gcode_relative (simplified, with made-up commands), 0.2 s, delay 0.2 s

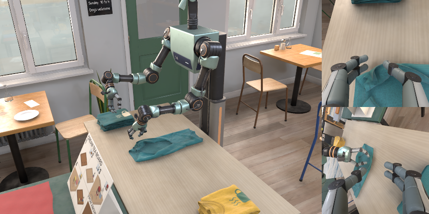R 558 -100 196, 1 73 -69, 47 -61 -64, 40, tips 0 -29 146, 12 28 147, -12 28 147. L 503 82 75, 12 -49 -86, -99 -4 -12, 33, tips 0 26 145, 12 -24 147, -12 -24 146. Base. Camera 997 1612 1035, -36 -83 -43, -91 42 -4

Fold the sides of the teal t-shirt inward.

T1 G91 G1 X0.0 Y0.0 Z0.0 A0.0 B0.0 C0.0 S40.3
T2 G91 G1 X-0.3 Y10.4 Z-1.6 A1.9 B0.1 C3.2 S32.6
